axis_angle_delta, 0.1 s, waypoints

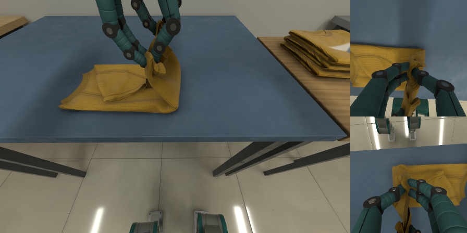R 375 47 131, 0 1 -100, 1 100 1, 1, tips 0 -13 145, 12 5 146, -12 4 147. L 507 41 130, -1 0 -100, 1 -100 0, 0, tips 0 13 145, 12 -4 147, -12 -4 147. Base. Head 0 55. Camera 181 0 228, 57 0 -82, 0 -100 0

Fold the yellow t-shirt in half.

right position: 0.0 -0.1 0.0; rotation: -0.76 0.53 -0.38 0.2; gripper: 0.0; thumb: 0.0 3.0 -1.7; index: 0.0 -2.3 -1.3; middle: 0.0 -2.6 -1.5
left position: -0.1 -0.1 0.0; gripper: 0.0; thumb: 0.0 -3.0 -1.7; index: 0.0 2.4 -1.4; middle: 0.0 2.4 -1.3
base: 0.1 5.3 0.0
head: -0.2 -0.4
